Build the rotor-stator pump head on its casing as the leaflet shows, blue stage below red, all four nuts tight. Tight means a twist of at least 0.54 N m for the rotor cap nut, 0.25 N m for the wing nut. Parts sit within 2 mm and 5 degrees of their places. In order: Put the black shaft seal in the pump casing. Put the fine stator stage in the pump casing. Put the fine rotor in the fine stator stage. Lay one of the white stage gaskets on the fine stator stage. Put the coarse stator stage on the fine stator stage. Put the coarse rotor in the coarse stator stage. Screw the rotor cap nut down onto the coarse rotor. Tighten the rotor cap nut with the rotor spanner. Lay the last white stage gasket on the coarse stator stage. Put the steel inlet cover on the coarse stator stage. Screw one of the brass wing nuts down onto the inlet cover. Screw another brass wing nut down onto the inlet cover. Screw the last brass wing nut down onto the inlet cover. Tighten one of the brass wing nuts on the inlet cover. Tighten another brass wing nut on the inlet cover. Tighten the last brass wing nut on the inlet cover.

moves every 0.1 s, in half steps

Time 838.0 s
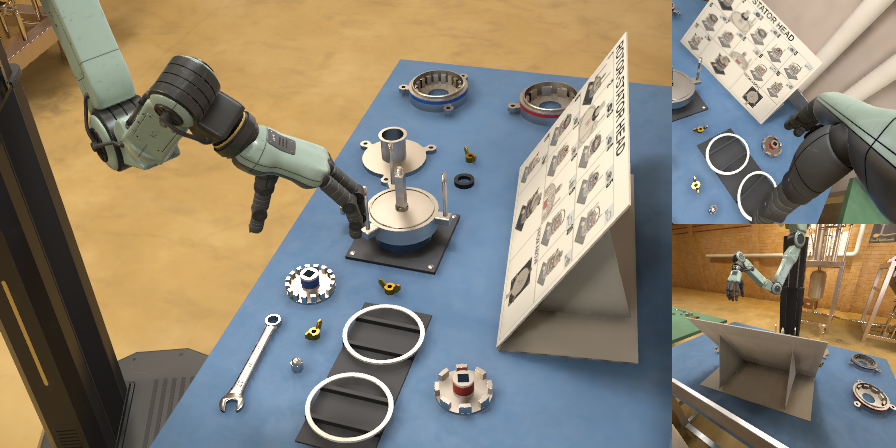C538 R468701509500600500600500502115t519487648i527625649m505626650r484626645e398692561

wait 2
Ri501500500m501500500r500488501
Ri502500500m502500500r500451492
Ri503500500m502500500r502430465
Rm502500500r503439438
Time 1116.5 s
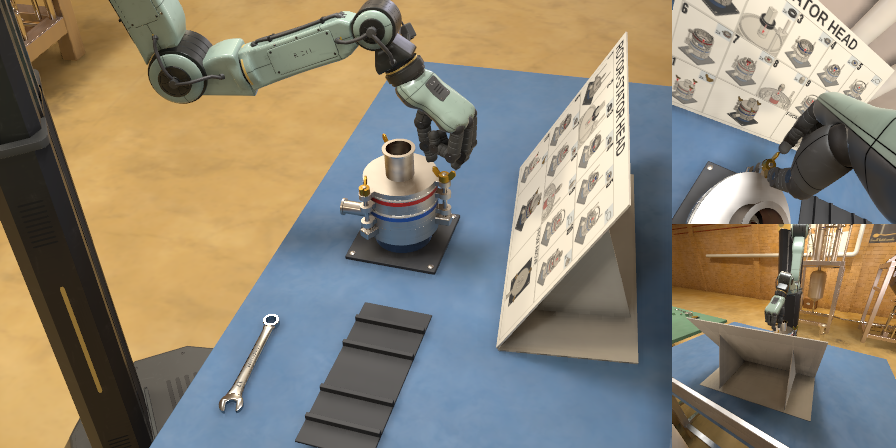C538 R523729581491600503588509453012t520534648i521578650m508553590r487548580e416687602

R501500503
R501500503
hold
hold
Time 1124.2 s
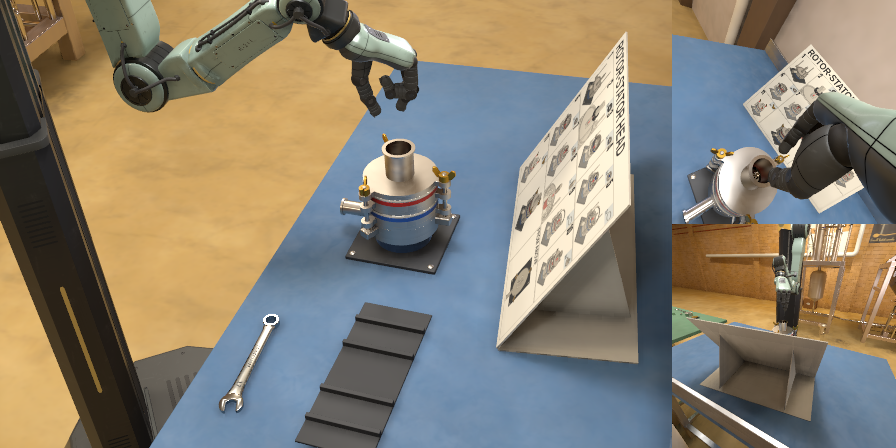C538 R500706590500600500598500521012t520534648i520579650m508552590r487548580e401690602

R491504504
hold
hold
hold
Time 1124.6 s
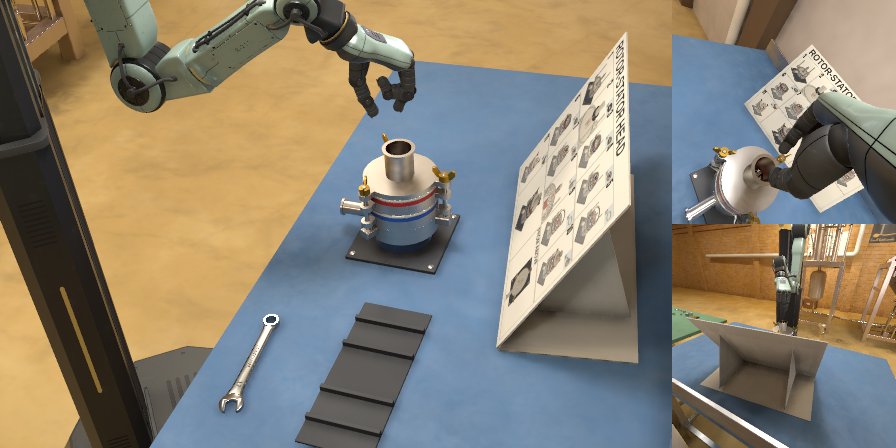C538 R500707590500600500598500521012t519534648i520579650m508552590r487548580e400691602

hold
hold
hold
hold
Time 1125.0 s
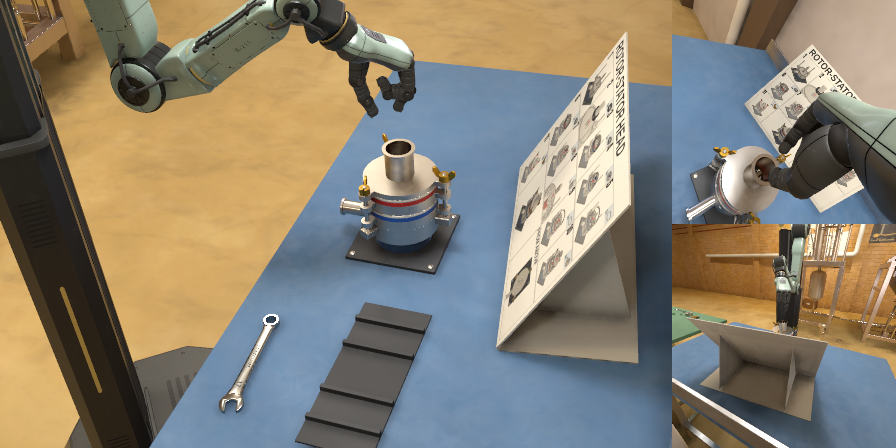C538 R500707590500600500598500521012t519534648i520579650m508552590r487548580e400691602

hold
hold
hold
hold
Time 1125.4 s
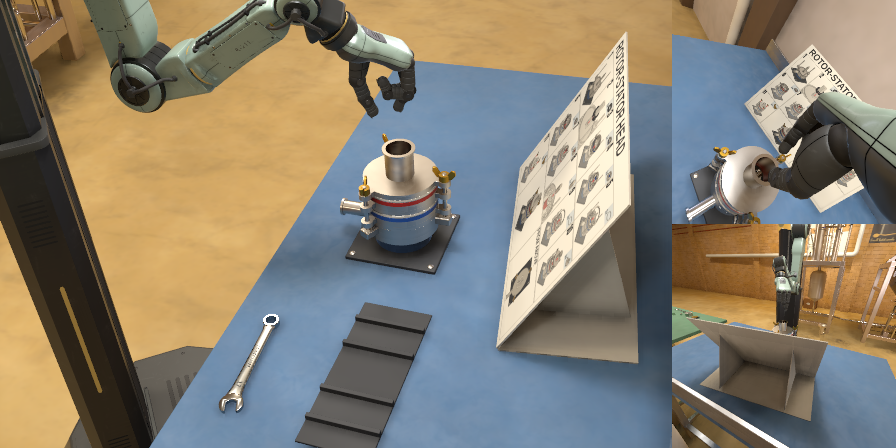C538 R500707590500600500598500521012t519534648i520579650m508552590r487548580e400691602

done
